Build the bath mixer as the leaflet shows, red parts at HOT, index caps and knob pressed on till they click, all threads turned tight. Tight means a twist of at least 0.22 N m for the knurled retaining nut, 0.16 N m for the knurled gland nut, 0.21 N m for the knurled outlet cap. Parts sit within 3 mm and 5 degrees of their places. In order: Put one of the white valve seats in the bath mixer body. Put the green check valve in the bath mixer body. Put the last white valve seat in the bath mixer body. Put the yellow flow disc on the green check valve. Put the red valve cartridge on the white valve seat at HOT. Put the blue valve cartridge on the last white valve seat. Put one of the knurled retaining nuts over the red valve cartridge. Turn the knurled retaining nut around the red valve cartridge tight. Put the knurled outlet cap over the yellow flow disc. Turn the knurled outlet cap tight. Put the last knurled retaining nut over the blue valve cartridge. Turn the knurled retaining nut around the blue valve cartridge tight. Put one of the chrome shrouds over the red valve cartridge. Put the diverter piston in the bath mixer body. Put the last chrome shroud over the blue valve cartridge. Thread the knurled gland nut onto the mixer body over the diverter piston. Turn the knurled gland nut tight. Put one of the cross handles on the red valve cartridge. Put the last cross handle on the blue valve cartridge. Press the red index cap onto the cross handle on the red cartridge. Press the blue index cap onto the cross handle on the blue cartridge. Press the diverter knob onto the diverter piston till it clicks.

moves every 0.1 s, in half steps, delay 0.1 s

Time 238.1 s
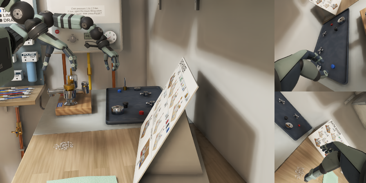C515 R438546497501600500600499499081t513490603i518589604m503590605r489590602e378488443 L469578647499600500412499547024t513479604i519443605m505442605r492466555e381512669

L568528540502446498500
L544528526502464496500
L522522512502480496500
L506510504
hold
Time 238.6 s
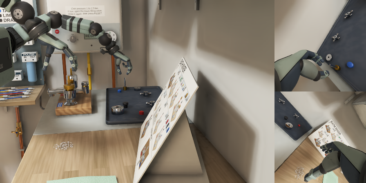C515 R438546497500600500600500499081t513490603i518589604m503590605r489590602e378488443 L483585655500600500401500512026t513480605i520441605m505442605r492466556e393513663

L498498498500500500500
hold
hold
hold
hold
hold
